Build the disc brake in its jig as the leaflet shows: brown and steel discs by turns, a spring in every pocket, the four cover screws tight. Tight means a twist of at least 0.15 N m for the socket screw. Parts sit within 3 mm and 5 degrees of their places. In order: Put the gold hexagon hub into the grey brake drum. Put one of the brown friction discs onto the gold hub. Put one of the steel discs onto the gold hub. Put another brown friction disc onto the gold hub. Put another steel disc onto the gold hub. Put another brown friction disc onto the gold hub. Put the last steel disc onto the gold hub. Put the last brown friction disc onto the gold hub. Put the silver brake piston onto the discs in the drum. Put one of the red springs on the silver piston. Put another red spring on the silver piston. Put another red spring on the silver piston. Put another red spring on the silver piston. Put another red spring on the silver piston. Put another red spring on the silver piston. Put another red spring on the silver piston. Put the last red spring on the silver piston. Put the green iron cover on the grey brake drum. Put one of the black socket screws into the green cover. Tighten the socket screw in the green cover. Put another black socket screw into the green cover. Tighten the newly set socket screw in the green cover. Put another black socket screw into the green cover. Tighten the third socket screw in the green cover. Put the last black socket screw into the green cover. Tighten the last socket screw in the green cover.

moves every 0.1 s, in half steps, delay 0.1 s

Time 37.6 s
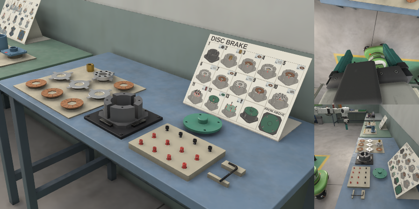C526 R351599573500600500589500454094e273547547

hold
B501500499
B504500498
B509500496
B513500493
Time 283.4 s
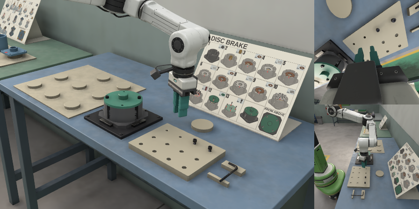C526 R526633511499600500550500413022e471553569

R548564468500418498500e521542428
R532574479500446498500e510542443
R516564491500472498500
R507544497
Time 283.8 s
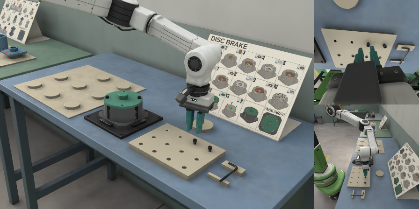C526 R536646505499600500589501455022e475561554

R502524500
R500512500
R500506500
R500502500500500500500
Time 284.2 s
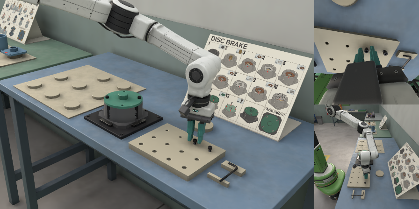C526 R537652504500600500591500459022e475565551

hold
hold
R498500500500500500478
hold
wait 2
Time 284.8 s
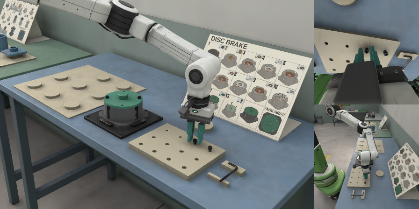C526 R537653504500600500591500459022e475565551

hold
hold
hold
hold
R500488500
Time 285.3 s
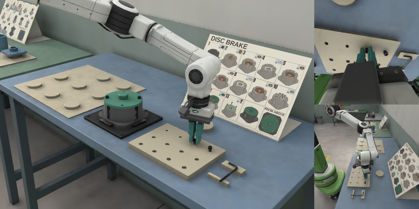C526 R537653504500600500591500459012e475565551

R500468500
R495442503500498500500
R486418508500492500500e501454541
R471410517500484500500e492448559
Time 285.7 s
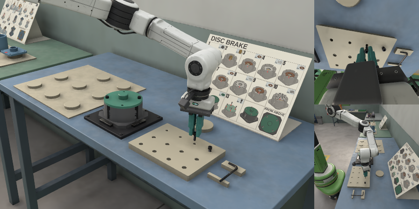C526 R536644505500600500592500460012e475562554

R448416530500472502500e479456573
R428434540500462502500e465468583
R414452548500456502500e455478585
R406470551500450502500e444488586
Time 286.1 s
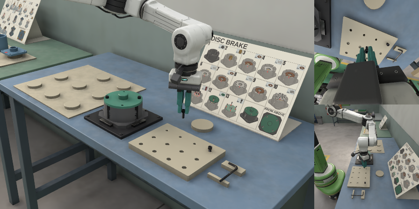C526 R524628511501600500598500481012e471553569

R403484554500448502500e437496582
R403492554500448502500e429502579
R403498554500448502500e424506574
R403500554500446500500e419508569
